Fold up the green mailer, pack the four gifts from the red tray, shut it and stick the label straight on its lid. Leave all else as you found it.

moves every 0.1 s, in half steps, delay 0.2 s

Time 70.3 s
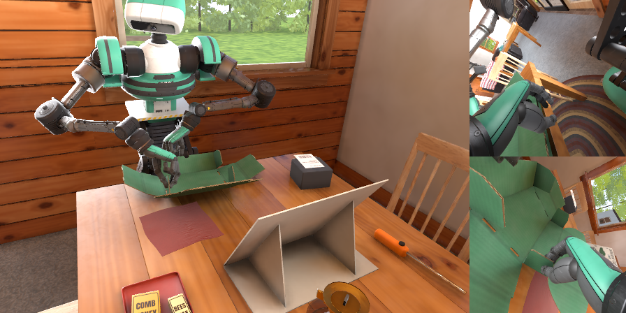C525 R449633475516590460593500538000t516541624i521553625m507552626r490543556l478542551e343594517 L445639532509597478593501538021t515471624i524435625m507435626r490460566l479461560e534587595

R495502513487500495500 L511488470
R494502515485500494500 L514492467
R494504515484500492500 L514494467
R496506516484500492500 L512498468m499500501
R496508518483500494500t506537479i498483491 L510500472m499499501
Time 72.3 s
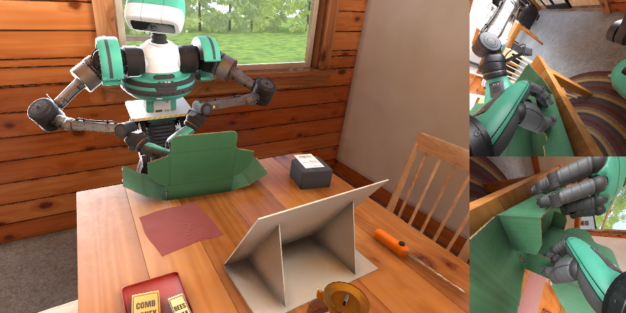C525 R447634481526571435593500537000t515540624i525553625m506551625r490543556l478542551e332595525 L451634519509597478593500538021t515471624i524435625m507435625r490460566l479461560e534584590

R498508506494502498500
R493512512481504493500
R489516517474504490500
R489516517470506489500 Lm500497501
R490516515468506488500
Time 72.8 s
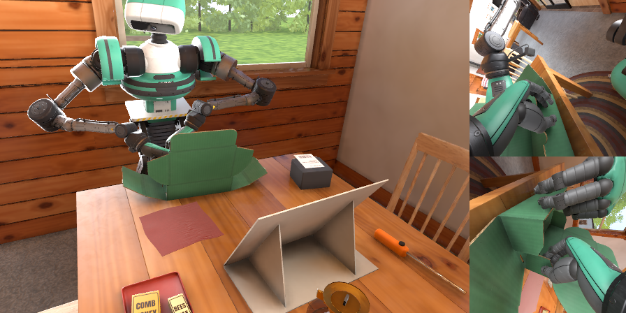C525 R446635482527564428593500536000t515540624i526552625m506551625r490543556l478542551e330598530 L451634519509597478593500538022t515471624i524435625m506434626r490460566l479461560e534584590

R490514515468506488500 Lm500498501
R493514512471506491500 Lm499499500
R499512508476508495500
R502512505482508497500
R503512503482508497500 Lm500499500
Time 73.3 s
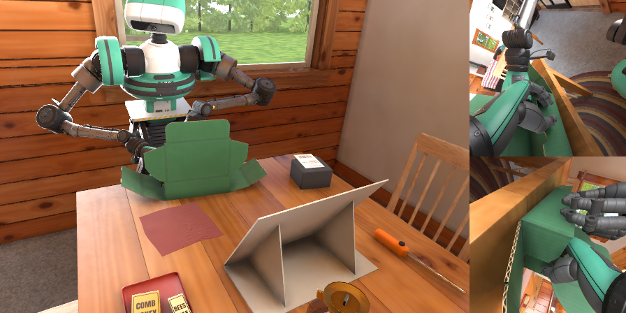C525 R444637484528541413595500530000t515540624i526552625m506551626r490543556l478542551e329609547 L451634519509597478593500538022t515471624i524435625m506433626r490460566l479461560e534584590

Lm499500500
R499512502494502500500 Lm500501500
hold
hold
hold
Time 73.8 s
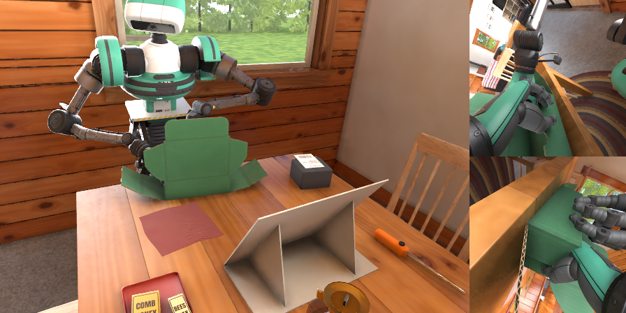C525 R444637485525533409596501526000t516540624i526552625m506551626r490543556l478542551e332613553 L451634519509597478593500538022t515471624i524435625m506434626r490460566l479461560e534584590

R497512501492502499500 Lm500501499
R499512502488500498500
R499512502486500497500
R498514499486500497500
hold
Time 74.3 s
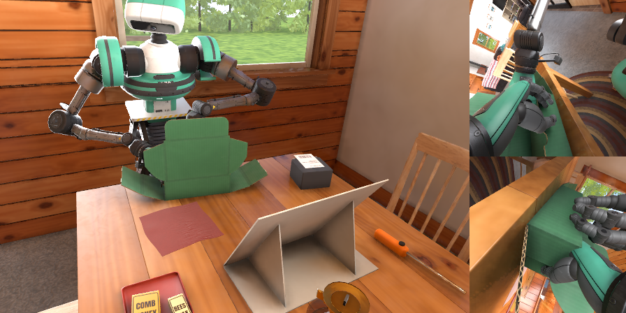C525 R444637485525532409596501526000t516540624i526552625m506551626r490543556l478542551e332613554 L450634519509597478593500538021t515471624i524435625m506435625r490460566l479461560e534584590

Lm500501500
hold
L501496498502500501500t500503500i500497500m500498500
L501464503512508502500t500509500i500491500m499491500
L504430508523516507500t500510500i500490500m499487500
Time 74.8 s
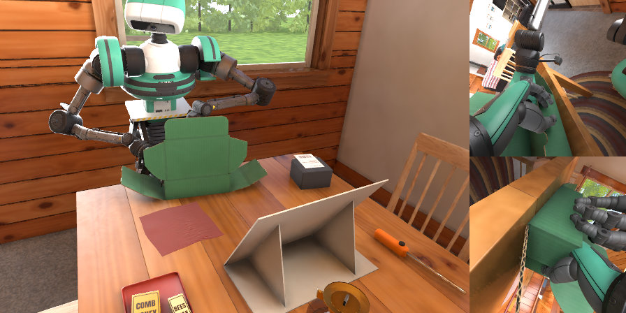C525 R444637485525531408597501526000t516540624i526552625m506551626r490543556l478542551e332613554 L450634519509597478593500538021t515471624i524435625m507435625r490460566l479461560e534584590

L522426508524516511500
L545442506519512511500m500497500
L576468503510508512500
L599486498506504513500m501502500e528482555
L610498496504502512500e527484559
